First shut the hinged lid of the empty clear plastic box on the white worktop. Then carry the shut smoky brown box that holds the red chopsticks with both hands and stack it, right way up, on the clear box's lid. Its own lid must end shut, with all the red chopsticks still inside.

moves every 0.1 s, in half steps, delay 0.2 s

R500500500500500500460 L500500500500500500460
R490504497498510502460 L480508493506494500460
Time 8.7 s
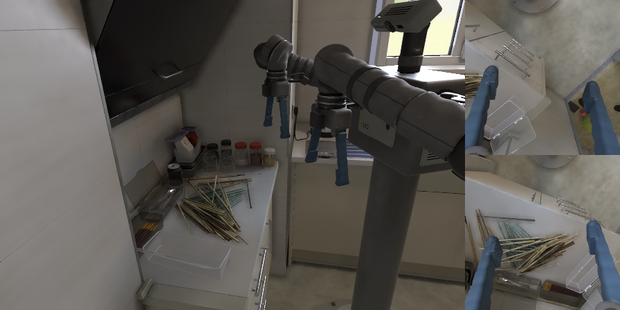C523 R533585493500600500530500405124e533532575 L555589421500600500530500405124e589546348

R477512491496524506460 L451522481516484503460
R463518486494536508500 L426536470524476503500
R457520483491540510460 L412544463528472506460
R457520483491542510470 L408544461528472506460
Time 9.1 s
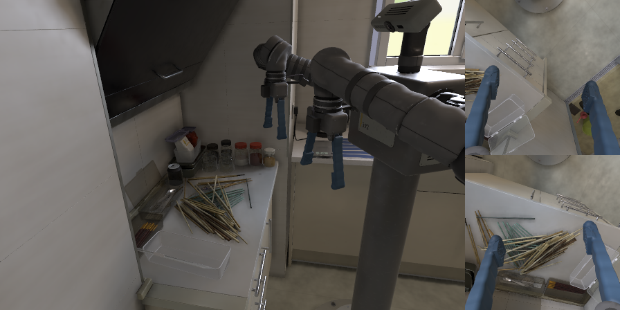C523 R529587492498600498519499402090e533533575 L548592419499600507537507407101e592551346

R457520483491544510500 L408544461528470506460
R455520481491544510500 L408544461528470506460
R455520483491544512500 L408544461530470508460
R455522483489544511500 L406544462530470508460
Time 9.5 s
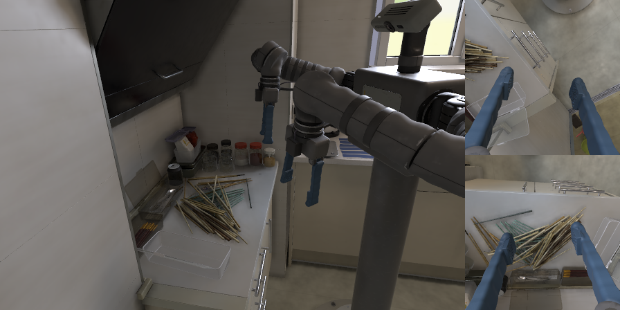C523 R523590489492600495497495400075e532536575 L534599413495598522550521416081e595558344

R455520483489544511500 L406542462530470508460
R455522483491544510500 L406542462528470506469
R455520483491542510500 L406542460528470506500
R455520485491542510500 L406542460528470506500
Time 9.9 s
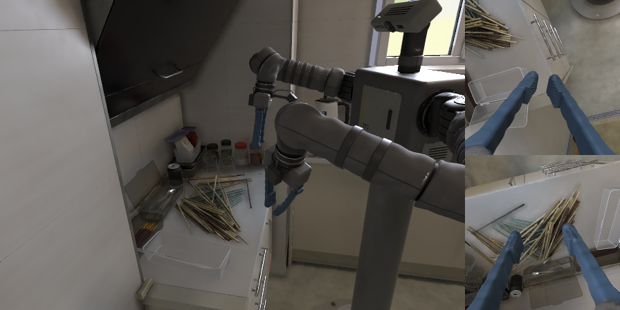C523 R514594486484598493469488406060e530540573 L516607406486591538564538433000e597569343

R455520485491544512500 L406542460530470508500
R457520485491544512500 L406542462530470508500e487554517
R457520483491544512500 L406542462530470508500e483554521
R455520483491544510500 L406542462528470506500e476552527
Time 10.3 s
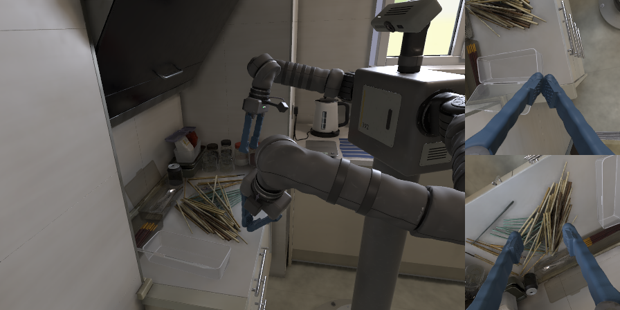C523 R507597484477597493449482416060e529542571 L503613400478584549572548450000e596574344

R455520483489542509500 L404542462528468506500
R455520485489542509500 L404542462528468506500
R457522485491542512500e489524475 L404542462530470506500
R457522485491544512500 L406542464530470508500
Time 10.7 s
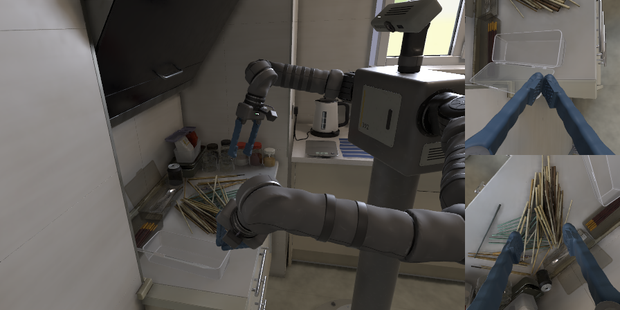C523 R499601480469595495428473435060e526546567 L484622392464573558578558475000e590585350

R455522483489544511500 L408546471530470508500
R455520485485542511500 L409548479530468508500
R453520483483540513500 L413552487530468506500
R455520483481540513500 L412554491530468506500
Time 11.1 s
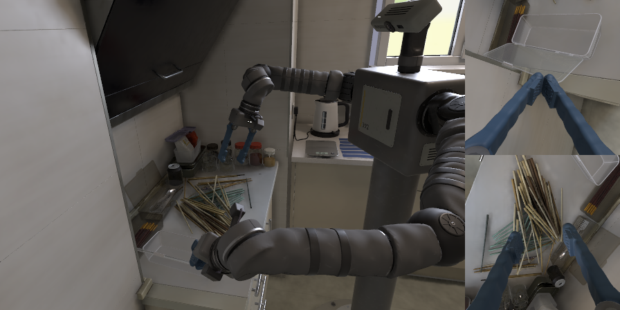C523 R492604478463593498417467455060e525549563 L471628387453563563578562496000e585589356

R455520483481538515500e495516484 L414556493530468506500
R463516488485530511500e497506488 L432548496524474505500
R476510493492518508500 L458528500
L482510503
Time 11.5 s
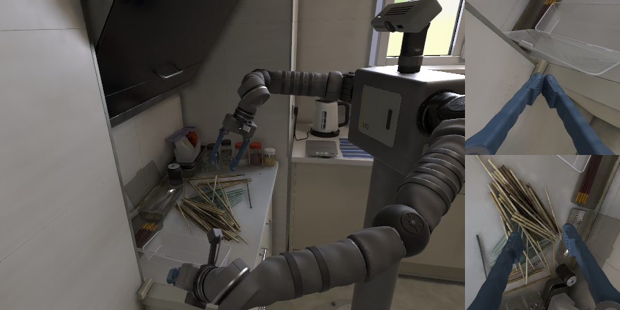C523 R483608475455589498412456481060e524553559 L455639385439549563574562524000e573595371

L494500502500496500500
hold
hold
hold
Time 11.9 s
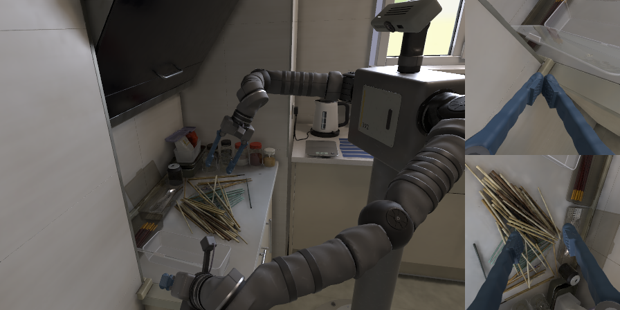C523 R482608475454589498412454485060e524553558 L453640385437547562573562527000e571595373

R488506497494506502500 L503502518500496496500
R476514495488514503500e500512504 L508502537502492494500
R466518494482520505500e500512504 L513502553503490490500
R462520492480522505500e500516504 L515496557503488490500
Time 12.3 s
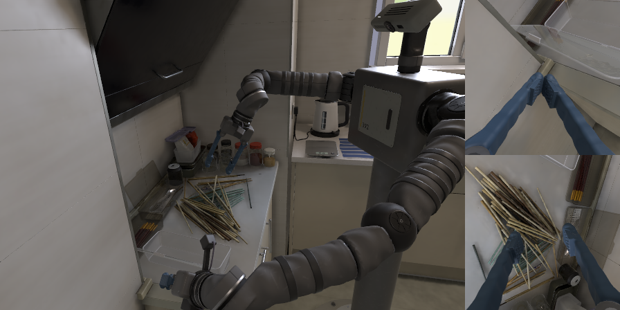C523 R481609474453588497412453489060e524554559 L453640387436548560574561529000e574598371

R456524491476526507500e500526504 L515476559503484488500
R447530489473530508500e500528502 L513458559505480484500
R441532489469534510500e500526500 L512450561507476480500
R439534486467536510500e498522496 L510454565507474478500
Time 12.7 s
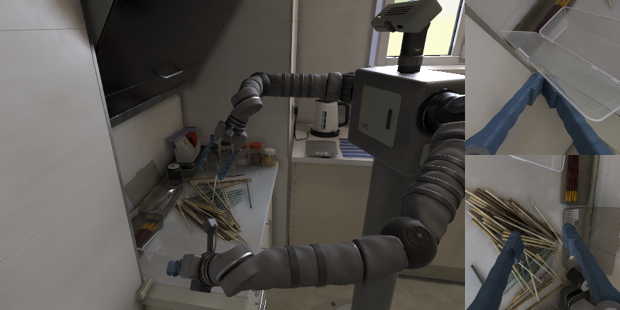C523 R473613473449586493414450509060e524558559 L456637397435552555575555537000e582602366

R437534486467536510500e498524494 L510466571507474478500
R437532486467536510500e499522490 L510476575507472476500
R439534488467534510500e499524488 L510486575507470476500
R439532488467534510500e499518486 L510494575508470474500
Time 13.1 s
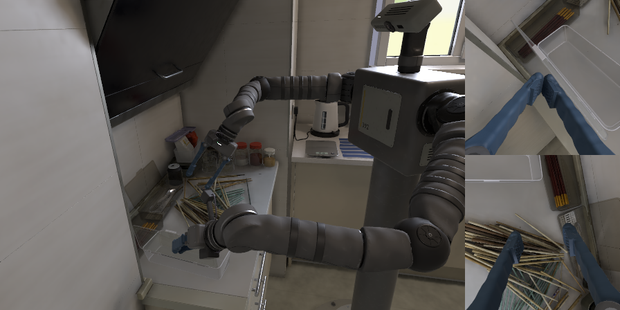C523 R464618471444582489420449533060e523561558 L457631407434558548575545548000e583599363

R439532488467536510500e497512482 L510506571508470474500
R437532488467536510500e497516476 L510516567508468474500
R439532488467536508500e498516472 L510524561508468472500
R440532491469534508500e498514470 L509530555508466470500
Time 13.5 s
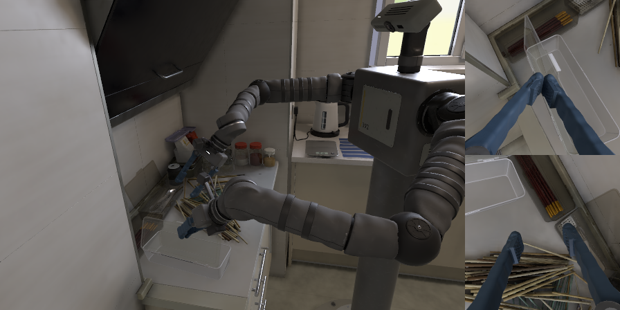C523 R453624469437576487433454558060e523564555 L459630420435566539571532563000e579597365

R440530491469534508500e498512466 L507534549508464470500
R443528489471532510500e498514462 L505540544508462470500
R446528491471530510500e498514462 L502542536508462470500
R450526491473528508500e500514462 L498542528508462468500
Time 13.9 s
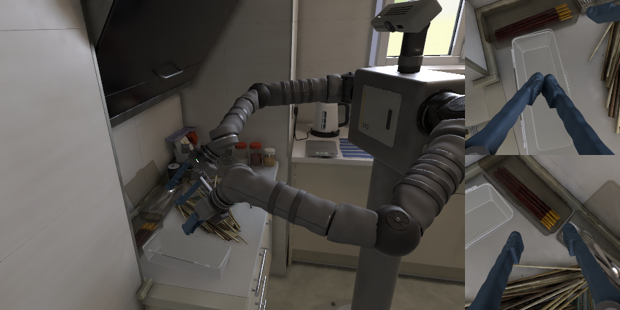C523 R442630467431571487449464578060e522566550 L460636429440575529560518578000e574597371

R454526491476526507500e500512460 L495538522508464468500
R456524491478526507500e501512456 L493538518506466470500
R455524489476528507500e503516450 L495542512503476478500e472486538
R452524491475528509500e505518446 L498542506e487496521
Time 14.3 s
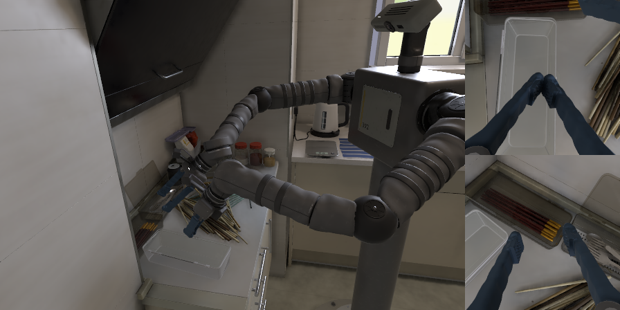C523 R433635465425565489466476591060e522569541 L460644434451584520542503591000e566596382

R452524491475528509500e507520442 L502530500e498502504
R454524491477526509500e509520442 L508518498500498500500
R460520494480522507500e509520446 L524506493
R468516494484518505500e509518454 L543506488
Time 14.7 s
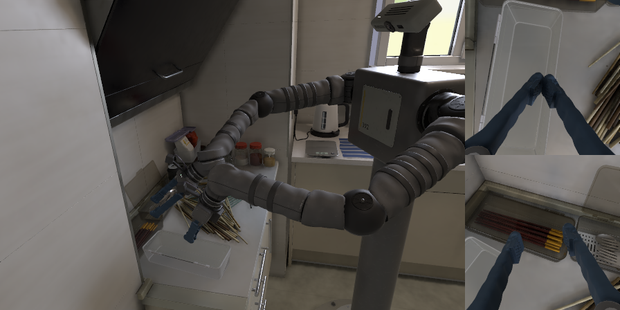C523 R426638464421561493481487597060e523571534 L459649435454587518537500593000e564595385

R472514496486516505500e510518459 L557504485
R476512495488514503500e510518461 L559504485
R484510497490510503500e508514472 L543504490
R492504498 L524504495
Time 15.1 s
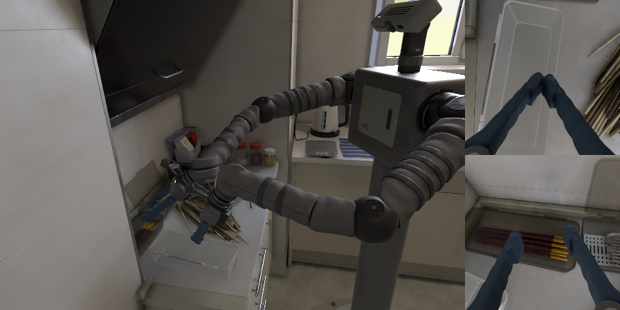C523 R420642463419558496492497600060e525575525 L466649433453586518536501593000e567597380

hold
hold
hold
hold
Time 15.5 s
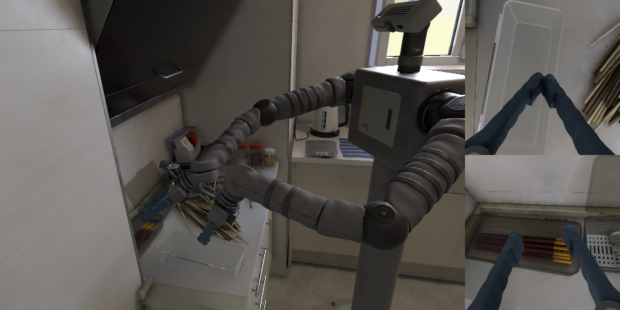C523 R419642462418557496496500600060e526576522 L470649432453586518536500593000e571597375

hold
R492526500500500496500e510514473 L498480500502500500500
R484548499500500492500e521532447 L492460500504500502500
R486548497 L470458496507498510500
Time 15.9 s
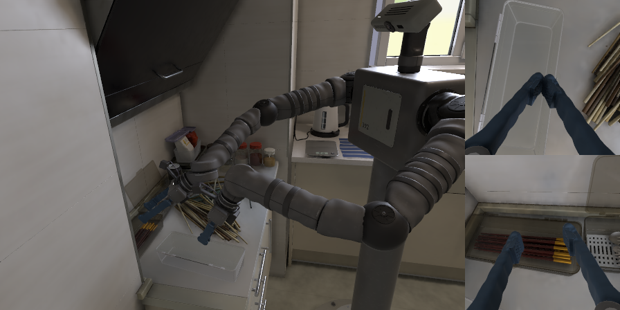C523 R418642462418557496495500600060e526576522 L470649432453587518536500593000e571597375

R498528498 L450478495511496517500
R522510495 L432494494515494521500
R546508495 L424500494517492525500
R563508492 L420498491518492527500
